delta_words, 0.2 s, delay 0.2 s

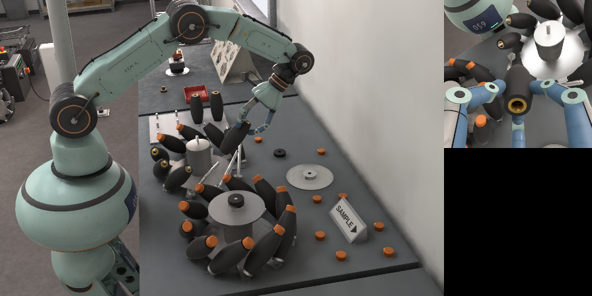R 17 685 1291, -66 74 -13, 52 57 63, 36, tips 0 -27 146, 21 13 146, -23 13 146. Base. Camera 895, -4 51 86, 100 7 0

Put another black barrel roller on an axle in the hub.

R left 5 down 15 near 27 tipnear 2 cw 3 tipleft 3 close 15t500513495i487491494m514489493 B500500500
